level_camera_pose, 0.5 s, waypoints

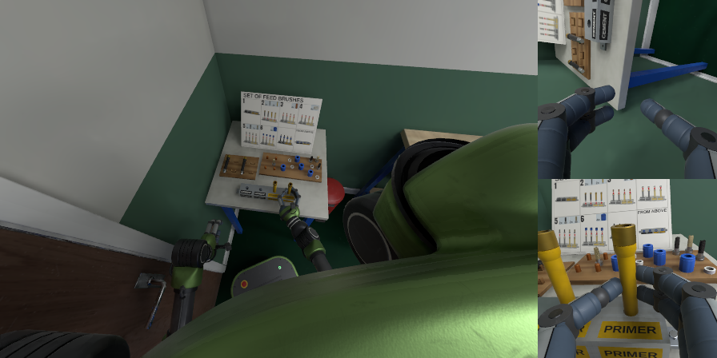R 96 770 382, 4 8 100, 100 -1 -4, 9, tips 0 -12 144, 12 14 146, -12 14 146. L -208 731 192, 5 66 75, -4 75 -66, 26, tips 0 22 145, 12 -21 147, -12 -21 147. Base. Head -22 60. Camera 845, 0 86 50, 100 0 0
R524692345504508600600499496009t500500500i500500500m500500500 L448683298505566575496575434026t500500500i500500500m500500500 B500500500 E500500

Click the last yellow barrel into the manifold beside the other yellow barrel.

R524692345504508600600499496020t500495501i500506500m500506500 E501499
